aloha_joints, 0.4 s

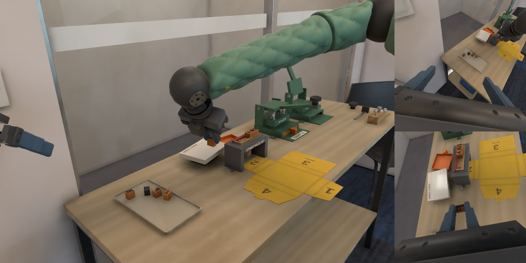R joints 115 26 -109 112 -99 100 144, 734 -74 164, 37 -47 -80, -87 -48 -11, 21. L joints 37 57 4 131 -93 91 6, 614 365 300, 59 -50 -63, -67 -74 -4, 110. Torso joints 504. Camera 99 313 478, 82 -44 -37, -49 -87 -4
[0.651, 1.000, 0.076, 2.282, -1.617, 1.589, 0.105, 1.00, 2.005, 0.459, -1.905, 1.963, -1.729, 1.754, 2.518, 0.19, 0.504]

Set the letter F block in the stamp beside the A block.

[0.651, 1.001, 0.076, 2.281, -1.615, 1.589, 0.105, 1.00, 2.015, 0.562, -1.959, 1.907, -1.754, 1.764, 2.571, 0.00, 0.504]
